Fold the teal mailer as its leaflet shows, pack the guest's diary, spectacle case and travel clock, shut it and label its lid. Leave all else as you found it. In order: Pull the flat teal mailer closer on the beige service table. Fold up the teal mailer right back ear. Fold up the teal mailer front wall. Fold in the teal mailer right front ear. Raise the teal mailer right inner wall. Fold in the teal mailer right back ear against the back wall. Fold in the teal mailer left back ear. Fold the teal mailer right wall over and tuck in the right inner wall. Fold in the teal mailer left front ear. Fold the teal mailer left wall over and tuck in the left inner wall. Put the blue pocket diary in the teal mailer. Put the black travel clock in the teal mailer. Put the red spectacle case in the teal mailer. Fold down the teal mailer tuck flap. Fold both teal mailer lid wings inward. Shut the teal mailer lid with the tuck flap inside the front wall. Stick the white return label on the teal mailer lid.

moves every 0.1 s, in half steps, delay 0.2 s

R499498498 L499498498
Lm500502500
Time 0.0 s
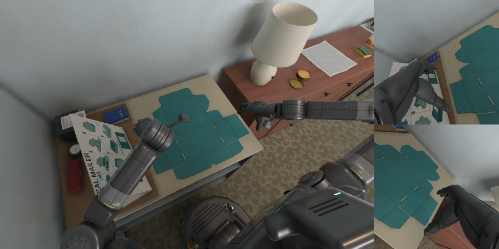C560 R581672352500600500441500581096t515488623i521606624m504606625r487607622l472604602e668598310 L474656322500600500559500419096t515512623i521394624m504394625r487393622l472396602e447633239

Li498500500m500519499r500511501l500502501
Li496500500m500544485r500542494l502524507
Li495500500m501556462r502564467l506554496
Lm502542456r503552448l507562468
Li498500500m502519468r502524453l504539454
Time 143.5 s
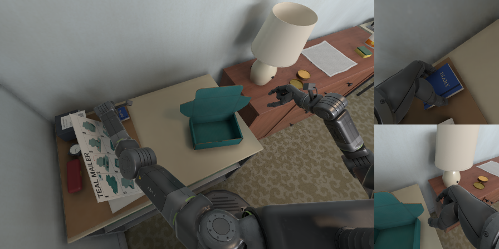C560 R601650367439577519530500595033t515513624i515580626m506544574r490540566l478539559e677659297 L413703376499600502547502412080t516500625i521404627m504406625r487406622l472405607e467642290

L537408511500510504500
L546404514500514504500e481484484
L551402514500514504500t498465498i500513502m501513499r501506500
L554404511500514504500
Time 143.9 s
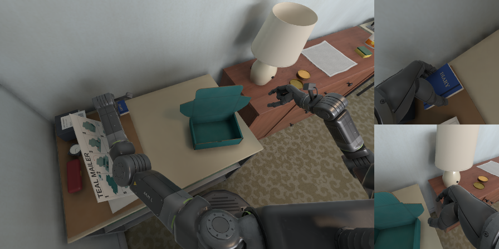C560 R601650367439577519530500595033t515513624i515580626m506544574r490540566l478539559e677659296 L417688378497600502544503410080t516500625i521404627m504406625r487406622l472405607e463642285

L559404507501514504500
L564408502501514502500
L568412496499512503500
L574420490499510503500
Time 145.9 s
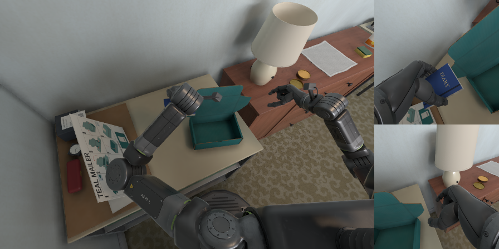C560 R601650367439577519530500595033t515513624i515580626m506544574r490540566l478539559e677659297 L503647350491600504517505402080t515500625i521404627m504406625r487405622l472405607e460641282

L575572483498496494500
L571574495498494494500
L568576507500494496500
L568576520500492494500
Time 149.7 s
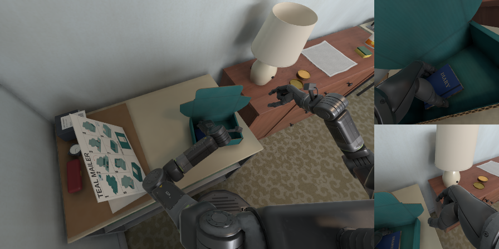C560 R602650367439577519530500595033t515513624i515580626m506544574r490540566l478539559e677659297 L538704350500600501527501404088t515504625i521401626m504402625r487401622l472401605e482670278

L499492498t500504499i500497499m500496500l500496498
Li500498499
hold
R510494498 L501484497t500495500i500503500m500505500r500505500l500504502
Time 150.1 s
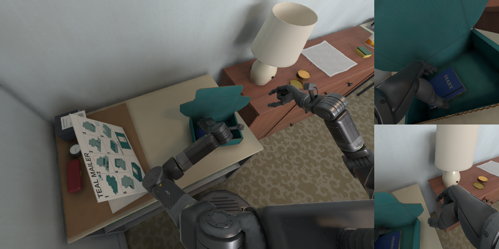C560 R602650367439577519530500595033t515513624i515580626m506544574r490540566l478539559e677659297 L538700351500600501527501404093t515507624i521400626m504398625r487397622l472398604e482669280

R532484498500504500500 L501456497i500505500m500505500r500510500l500508504
R549478498500506500500 L502436499t500495500i500505500r500504500
R555476497500506500500 L501428497t500496500i500504500m500505500r500504500l500502501e499476529
R555474497500506500500 L492424490503504503500m500505500r500502500l500501501
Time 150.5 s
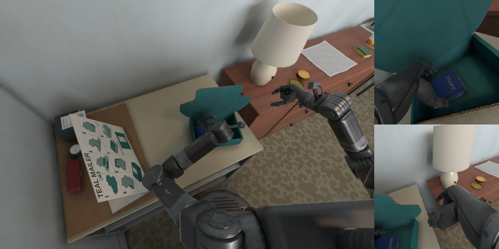C560 R606648367439577520532500595033t515513624i515580626m506544574r490540566l478539559e679658296 L538694351500600501527501404086t515503624i521403626m504402625r487404622l472403606e482668281

R555474497500506500500 L471418475507516506500t500493501i500503501m500502500
R552476496500506500500 L458414465507526508500t499499500i500501500m500501500r500501500
R551476497500506500500 L457410463506528510500t500495500i500502500m500501500
R553474498500506500500 L461404468506526510500t500490500i500505500m500503500
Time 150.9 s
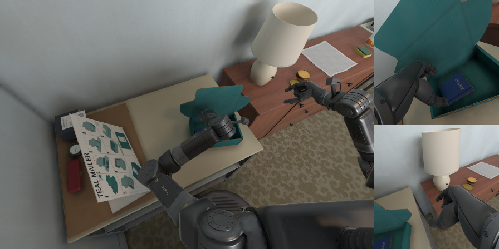C560 R619643367440576523536500593033t515513624i515580626m506544574r490540566l478539559e686654292 L534677348497600505519505402077t515498625i521407626m504406625r487406622l473406607e479663285

R553474498500508500500 L466402475506524510500t500502500i500499500m500501500
R554476500500508500500 L466402479506524510500e461440505
R554476500500506500500e530476479 L465402484504522509500e456428503
R542480498500504500500 L461400488504522509500e454418497
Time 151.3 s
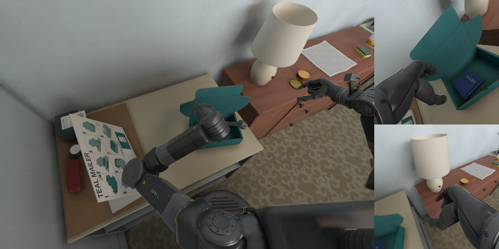C560 R630638367441576526541500591033t515513624i515580626m506544574r490540566l478539559e692651288 L526657342491599512499511401071t515494625i521409626m504407625r487406622l473407608e468652284

R523488497 L457400489506520509500e462428492
L454406493506518509500e467440487
L449408497503518507500e465432477
R497498499 L442412500503516507500e464434469
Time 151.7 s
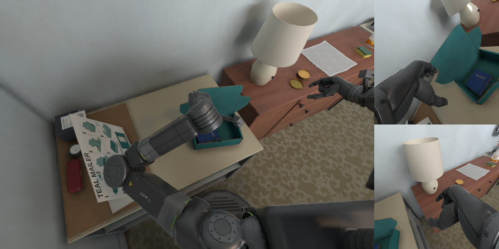C560 R638635367441576527543500590033t515513624i515580626m506544574r490540566l478539559e697647285 L517636339486598517482515403077t515499625i521407626m504407625r487406622l473407608e459637283

L435418500503514507500
L427424501503514507500
L421432502503512507500
L413444503500508506500
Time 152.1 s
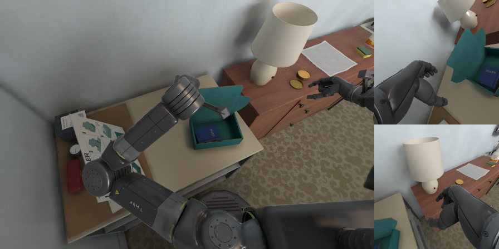C560 R637635367442576527543500590033t515513624i515580626m506544574r490540566l478539559e697647285 L504617340482596521470515406078t515499625i521407626m504407625r487406622l473407608e452624278

L406454503500506506500
L404466502500506506500
L400478499500504504500
L395488497500500504500
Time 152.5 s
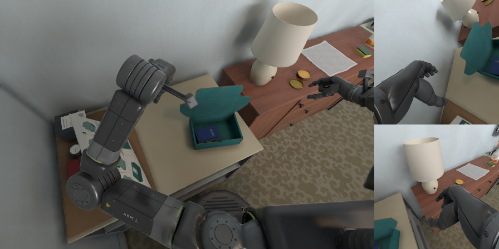C560 R637635367442576527543500590033t515513624i515580626m506544574r490540566l478539559e697647285 L484606341480595523463514408078t515499625i521407626m504407625r487406622l473407608e448619270

L398498494497498503500
L397506492497496503500
L399514489497496503500
L401522484496494501500
